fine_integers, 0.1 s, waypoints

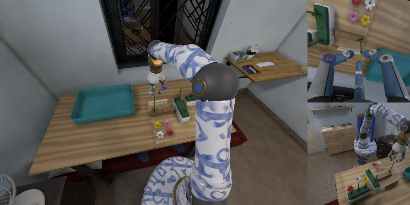R 521 191 235, 0 -1 -100, -3 100 -1, 28, tips 0 -22 146, 19 11 147, -19 11 147. Base. Camera 18 158 717, 66 6 -75, 9 -100 0
52146,19059,23528,-516,31390,-133,2788,0,-2238,14619,1876,1068,14666,-1870,1131,14655,0,0,0

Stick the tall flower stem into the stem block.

51830,19650,23064,-692,31420,-50,2792,0,-2149,14615,1891,1065,14662,-1876,1145,14651,43,21,0
